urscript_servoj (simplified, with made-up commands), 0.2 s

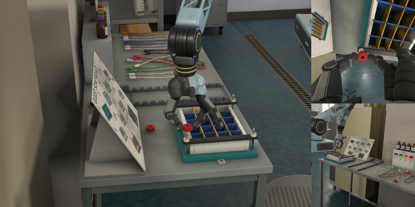R joints -17 58 43 87 -43 55 -126, 598 517 1014, -4 -1 -100, -95 -32 5, 25, tips 0 -26 175, 30 99 175, 0 22 177, -30 95 176. Torso joints 663. Base. Camera 571 1829 1736, 9 -89 -44, -100 -9 -2
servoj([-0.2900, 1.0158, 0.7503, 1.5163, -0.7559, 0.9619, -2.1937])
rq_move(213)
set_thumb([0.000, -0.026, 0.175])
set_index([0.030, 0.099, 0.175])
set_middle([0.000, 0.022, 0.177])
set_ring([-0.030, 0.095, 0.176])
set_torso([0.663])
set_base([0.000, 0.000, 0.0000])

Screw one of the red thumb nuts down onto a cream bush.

servoj([-0.2901, 1.0177, 0.7515, 1.5144, -0.7576, 0.9638, -2.2014])
rq_move(237)
set_thumb([0.000, -0.013, 0.171])
set_middle([0.000, 0.001, 0.169])
